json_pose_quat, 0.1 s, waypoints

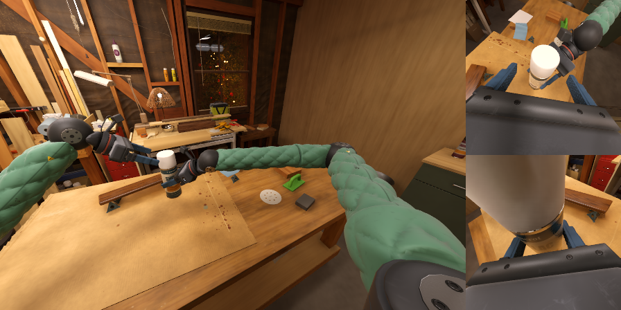R 737 -40 1127, 47 74 -49, 84 -54 0, 65. L 724 3 1257, 16 -79 -59, -98 -20 0, 100. Camera 146 -41 1532, 79 -40 -48, -45 -89 0
{"right": {"position": [0.737, -0.040, 1.127], "rotation": [0.243, -0.756, -0.416, -0.443], "gripper": 0.065}, "left": {"position": [0.724, 0.003, 1.257], "rotation": [0.287, 0.691, -0.564, 0.348], "gripper": 0.100}}

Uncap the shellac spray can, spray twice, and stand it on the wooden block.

{"right": {"position": [0.737, -0.041, 1.128], "rotation": [0.241, -0.758, -0.412, -0.445], "gripper": 0.055}, "left": {"position": [0.734, -0.045, 1.228], "rotation": [0.285, 0.694, -0.559, 0.352], "gripper": 0.091}}
